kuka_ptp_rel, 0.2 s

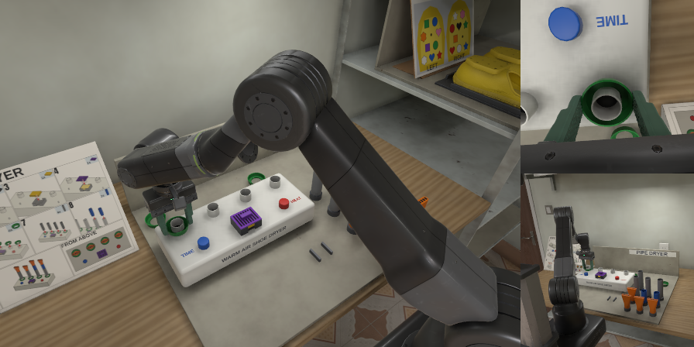R joints -30 58 60 0 62 30, 642 259 101, 0 0 -100, 0 100 0, 55. Torso joints 506. Base. Camera 44 415 743, 64 -43 -63, -56 -83 0

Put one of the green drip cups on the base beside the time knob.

PTP_REL {A1 0.01, A2 0.17, A3 0.13, A4 -0.03, A5 -0.17, A6 0.00}
GRIP(69.3)
